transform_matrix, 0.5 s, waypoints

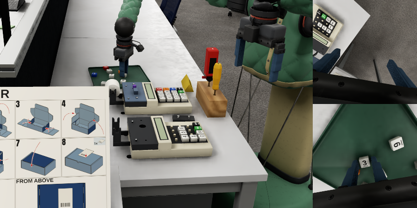R 608 -393 25, 0 0 -100, 78 62 0, 30. L 716 465 354, 0 0 -100, 0 100 0, 110. Base. Camera 1479 1145 711, -51 -74 -43, -84 55 5
right matrix: -0.623 0.782 -0.001 0.608 0.782 0.623 0.000 -0.393 0.001 -0.001 -1.000 0.025; gripper: 0.030
left matrix: -1.000 0.000 -0.002 0.716 0.000 1.000 0.001 0.465 0.002 0.001 -1.000 0.354; gripper: 0.110
base: 0.000 0.000 0.000

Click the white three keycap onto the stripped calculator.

right matrix: -0.631 0.776 0.004 0.608 0.776 0.631 -0.002 -0.393 -0.004 0.001 -1.000 0.039; gripper: 0.000
left matrix: -1.000 0.000 -0.001 0.715 0.000 1.000 0.001 0.464 0.001 0.001 -1.000 0.355
